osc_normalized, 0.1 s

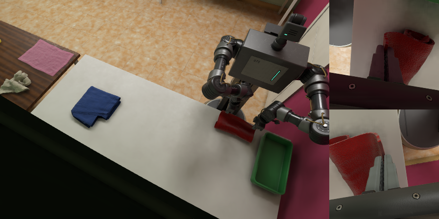R 310 -68 91, 3 0 -100, -100 0 -3, 3. L 339 142 79, 3 0 -100, 100 0 3, 3. Base. Camera 1048 -227 1272, -41 -20 -89, -45 90 1

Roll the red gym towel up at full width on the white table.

[0.001, 0.000, -0.095, -0.002, -0.028, 0.001, 0.92, -0.004, 0.000, -0.076, -0.001, -0.028, 0.001, 0.92, 0.000, 0.000, 0.000]
